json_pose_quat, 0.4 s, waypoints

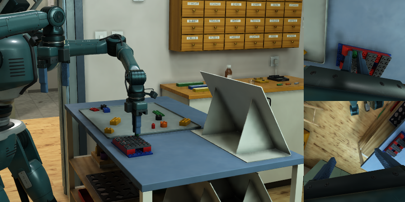R 368 -194 286, 0 0 -100, 0 100 0, 110. L 500 159 58, 0 0 -100, 69 -73 0, 14. Base. Camera 1049 -1260 503, -32 92 -21, 95 32 0
{"right": {"position": [0.368, -0.194, 0.286], "rotation": [0.000, 0.000, 1.000, 0.000], "gripper": 0.110}, "left": {"position": [0.500, 0.159, 0.058], "rotation": [0.001, 0.929, 0.371, 0.000], "gripper": 0.014}, "base": [0.000, 0.000, 0.000]}

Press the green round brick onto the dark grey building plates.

{"right": {"position": [0.369, -0.194, 0.286]}, "left": {"position": [0.500, 0.159, 0.048], "rotation": [-0.001, 0.928, 0.373, 0.000], "gripper": 0.008}}
